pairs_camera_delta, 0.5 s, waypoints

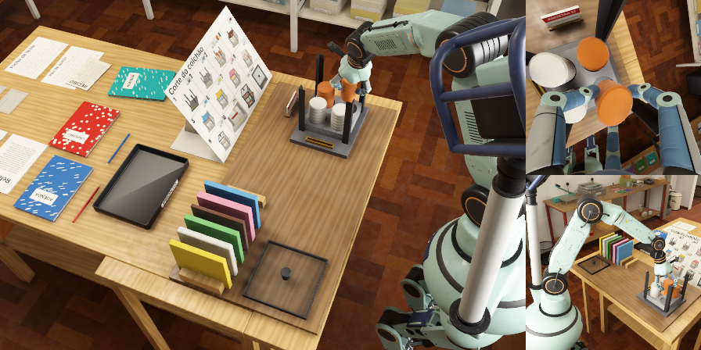R 263 -276 1537, 2 26 97, 95 -29 6, 46, tips 0 -31 145, 26 15 146, -28 15 146. Base. Camera 1257, -6 -59 -80

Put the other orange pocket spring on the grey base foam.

position x=+4 y=+20 z=+29 rotation rx=+0.1 ry=+0.1 rz=+0.5 grip=-15 thumb thumb_x=+0 thumb_y=+5 thumb_z=-2 index index_x=-8 index_y=-2 index_z=-2 middle middle_x=+9 middle_y=-5 middle_z=-3 | base forward=+0 left=+0 turn_left=+0.0
